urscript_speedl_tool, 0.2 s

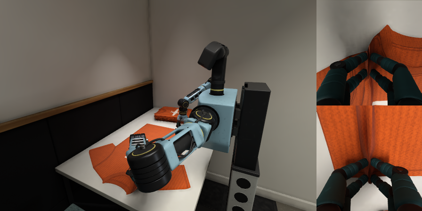R 179 578 1137, -1 100 0, -88 -1 47, 1, tips 18 -8 131, 19 9 132, -19 9 132, -19 -9 131. L -99 579 603, 0 100 0, -88 0 47, 2, tips 18 8 130, 19 -9 131, -19 -9 131, -19 8 131. Base. Camera 606, -1 31 95, 100 3 0

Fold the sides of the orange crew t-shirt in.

speedl(in_tool([-0.004, 0.048, -0.087, 0.03, 0.00, 0.00]), a=5) # right
rq_move(255) # right
set_thumb([0.000, 0.000, 0.000]) # right
set_index([0.000, 0.000, 0.000]) # right
set_middle([0.000, 0.000, 0.000]) # right
set_ring([0.000, 0.000, 0.000]) # right
speedl(in_tool([0.004, 0.049, -0.090, 0.00, 0.00, 0.00]), a=5) # left
rq_move(255) # left
set_thumb([0.000, 0.000, 0.000]) # left
set_index([0.000, 0.000, 0.000]) # left
set_middle([0.000, 0.000, 0.000]) # left
set_ring([0.000, 0.000, 0.000]) # left
set_base([0.000, 0.000, 0.00])
